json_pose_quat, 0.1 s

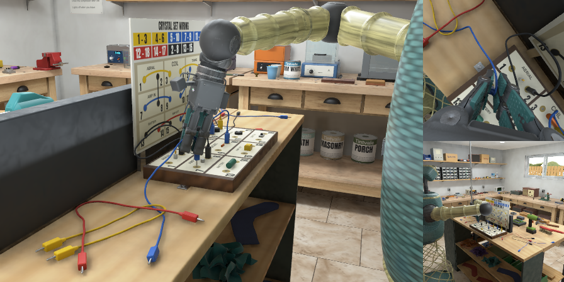R 601 16 965, 17 18 -97, 78 -63 2, 11. Base. Camera 51 684 1219, 57 -77 -27, -80 -60 2
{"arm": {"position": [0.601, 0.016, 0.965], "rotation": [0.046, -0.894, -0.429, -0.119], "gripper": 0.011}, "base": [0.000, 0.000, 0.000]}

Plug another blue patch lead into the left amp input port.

{"arm": {"position": [0.601, 0.015, 0.960], "rotation": [0.048, -0.894, -0.429, -0.121], "gripper": 0.002}, "base": [0.000, 0.000, 0.001]}
